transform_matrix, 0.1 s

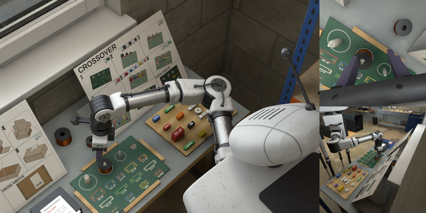R 704 151 844, 7 10 -99, 81 -59 0, 57. Base. Camera -130 546 2180, 50 -39 -77, -61 -79 0
matrix: 0.585 0.807 0.075 0.704 0.801 -0.590 0.102 0.151 0.127 0.000 -0.992 0.844; gripper: 0.057
base: 0.000 0.000 0.000

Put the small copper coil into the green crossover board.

matrix: 0.274 0.962 0.014 0.757 0.960 -0.274 0.047 0.142 0.049 0.001 -0.999 0.843; gripper: 0.054
